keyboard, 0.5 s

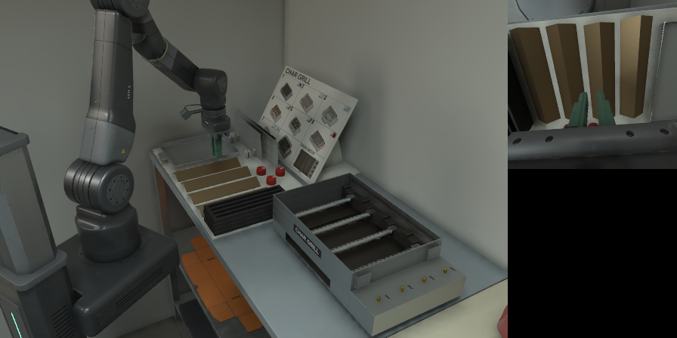R -126 628 1241, 0 100 -1, -44 1 90, 13. Base. Camera 1603, -1 48 87, 100 2 0

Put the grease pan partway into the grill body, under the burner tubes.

> a97 f16 w79
